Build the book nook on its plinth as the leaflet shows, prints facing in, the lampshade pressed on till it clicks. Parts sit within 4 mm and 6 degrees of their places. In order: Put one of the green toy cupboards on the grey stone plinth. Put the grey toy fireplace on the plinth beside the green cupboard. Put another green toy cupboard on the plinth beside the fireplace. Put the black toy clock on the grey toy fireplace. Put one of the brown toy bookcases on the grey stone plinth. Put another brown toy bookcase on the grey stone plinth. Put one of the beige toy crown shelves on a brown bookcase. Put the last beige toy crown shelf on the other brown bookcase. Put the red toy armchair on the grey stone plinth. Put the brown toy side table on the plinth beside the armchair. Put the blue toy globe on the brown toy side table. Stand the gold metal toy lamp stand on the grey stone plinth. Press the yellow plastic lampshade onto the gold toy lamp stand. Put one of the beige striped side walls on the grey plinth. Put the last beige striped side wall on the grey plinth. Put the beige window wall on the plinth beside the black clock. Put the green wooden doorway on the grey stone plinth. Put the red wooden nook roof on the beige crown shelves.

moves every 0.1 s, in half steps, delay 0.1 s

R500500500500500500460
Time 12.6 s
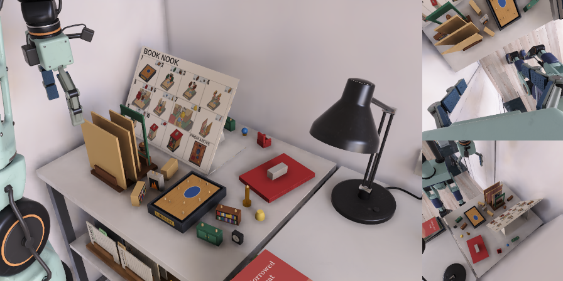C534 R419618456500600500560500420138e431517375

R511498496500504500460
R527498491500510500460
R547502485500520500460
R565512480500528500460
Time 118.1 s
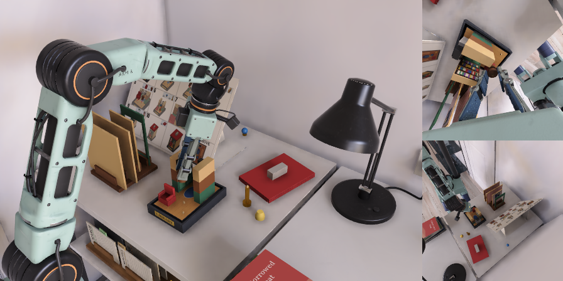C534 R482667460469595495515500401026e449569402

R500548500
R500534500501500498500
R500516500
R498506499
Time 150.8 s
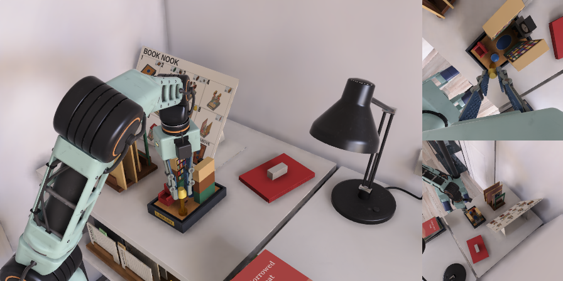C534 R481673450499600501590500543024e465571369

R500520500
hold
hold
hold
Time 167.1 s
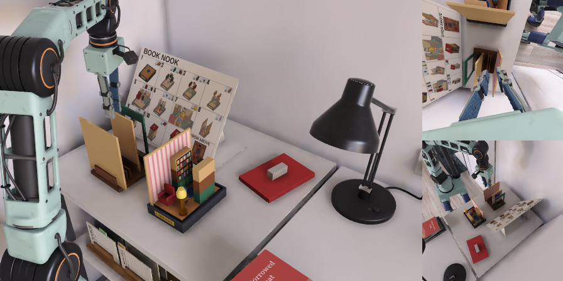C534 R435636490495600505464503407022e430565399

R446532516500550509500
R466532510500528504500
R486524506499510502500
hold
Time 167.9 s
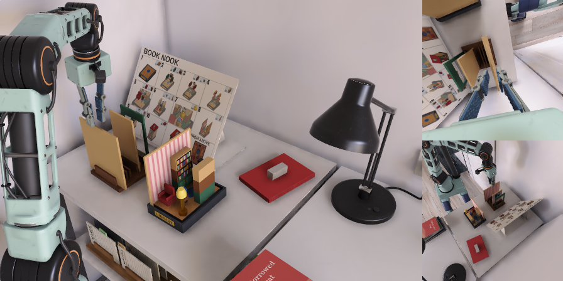C534 R423645494492599507433500426022e428565402

R504530497
R503540499
R500544500
R500536500
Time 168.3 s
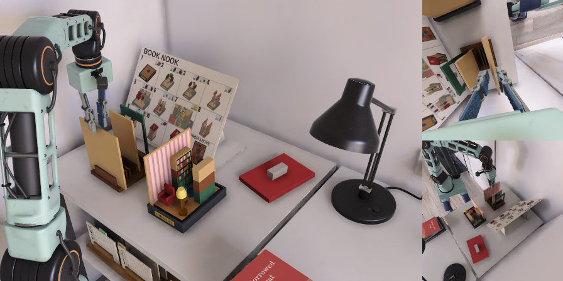C534 R423650494492599507433500426022e428565402

R500524500
R500512500
hold
hold
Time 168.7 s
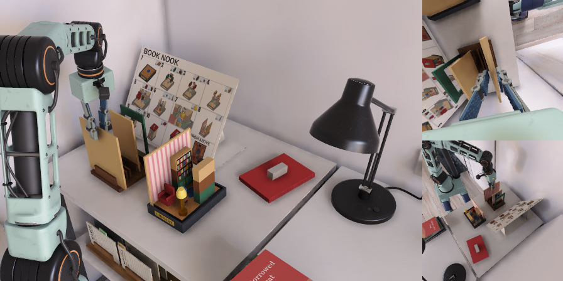C534 R423656494492599507433500426022e428566403

hold
R500500500500500500478
hold
hold
hold
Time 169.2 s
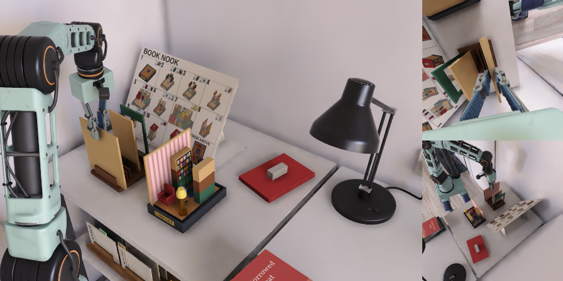C534 R423656494492599507433500426008e428566403

hold
hold
R500490500
R500476500
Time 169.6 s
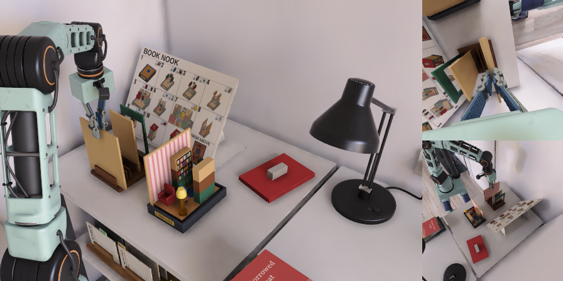C534 R423656494492599507433500426005e428566403

R500456500
R500438500
R501420498
R504404495
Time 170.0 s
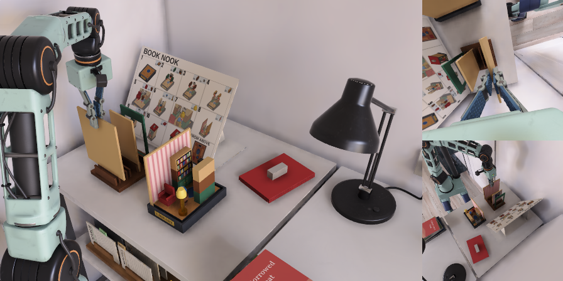C534 R423645494492599507433500426005e428565402

R511396492498500499500
R515396487
R522398482496500500500
R531404473
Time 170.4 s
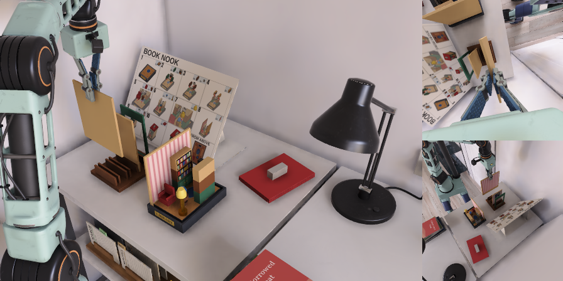C534 R426622491492599506433499426005e428565400

R544416463496488498500
R556426452498470499500
R567442443499456497500
R572460437499452497500
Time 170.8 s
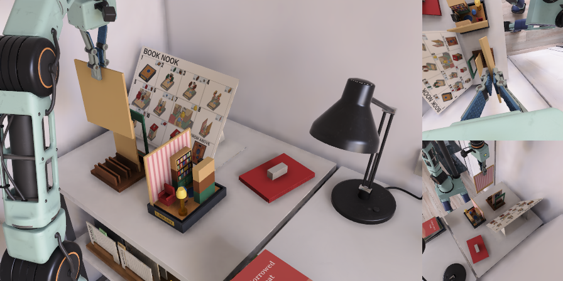C534 R436605483492600504445499416005e429564399

R576478434499450497500
R581492432500450500500
R584500432500450500500
R583506433499452497500
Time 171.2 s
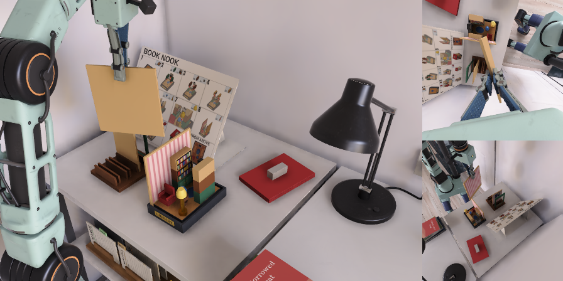C534 R453601468491600501479500402005e430563391

R585510434499452497500
R584510436498450499500
R588510438498450499500
R588510440500450500500
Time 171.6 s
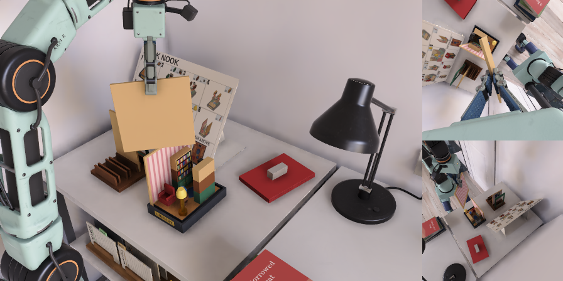C534 R471603454492600498516500401005e431562386

R590516450500450500500
R595526459500450500500
R580546485500450500500
R554568521500450500500
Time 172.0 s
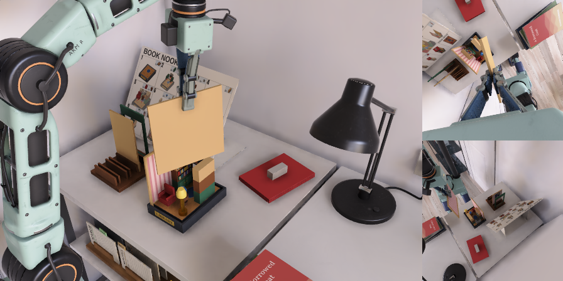C534 R491607444492600496551501414005e436563387

R524582547498454499500
R504592555499458502500
R495596548499470502500
R492596536
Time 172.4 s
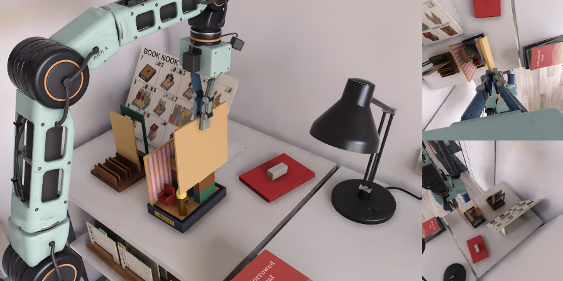C534 R496626453492599492576501435005e441565393

R491588524498498499500
R493576514
R498560508
R499542502
